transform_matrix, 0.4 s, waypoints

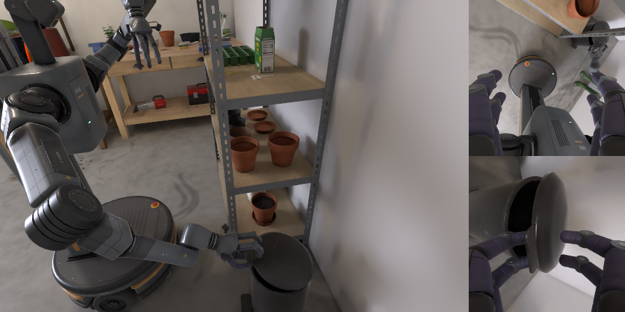R 673 -384 420, 83 -10 -55, 54 -7 84, 40, tips 22 -30 156, 22 29 156, -22 29 156, -22 -30 156. L 340 219 1039, 5 -25 -97, 40 -88 25, 151, tips 22 88 176, 22 -88 176, -22 -88 176, -22 88 176. Camera 547 -934 1249, 10 83 -55, 98 -16 -6
right matrix: 0.119 0.541 0.833 0.673 0.993 -0.069 -0.097 -0.384 0.004 0.838 -0.545 0.420; gripper: 0.040; thumb: 0.022 -0.030 0.156; index: 0.022 0.029 0.156; middle: -0.022 0.029 0.156; ring: -0.022 -0.030 0.156
left matrix: 0.914 0.403 0.054 0.340 0.403 -0.880 -0.251 0.219 -0.054 0.251 -0.967 1.039; gripper: 0.151; thumb: 0.022 0.088 0.176; index: 0.022 -0.088 0.176; middle: -0.022 -0.088 0.176; ring: -0.022 0.088 0.176

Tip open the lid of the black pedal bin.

right matrix: 0.102 0.532 0.841 0.713 0.995 -0.050 -0.089 -0.389 -0.005 0.845 -0.534 0.505; thumb: 0.022 -0.029 0.156; index: 0.022 0.030 0.156; middle: -0.022 0.030 0.156
left matrix: 0.914 0.403 0.054 0.339 0.403 -0.880 -0.251 0.219 -0.053 0.251 -0.967 1.039
